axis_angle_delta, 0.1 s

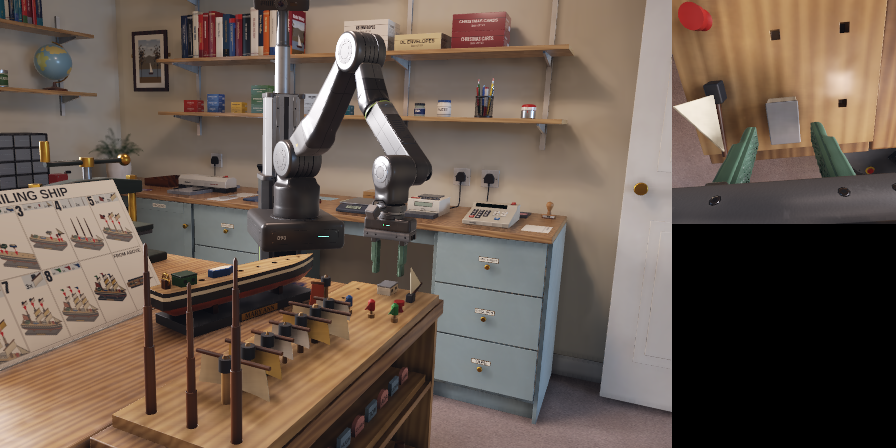R 611 86 74, 0 0 -100, -71 -71 0, 50. Base. Camera 1761 -411 403, -94 30 -18, 30 95 3

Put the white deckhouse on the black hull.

position: 0.0 0.1 -0.4; rotation: 0.03 -0.09 1.00 0.4
base: 0.0 0.0 0.0
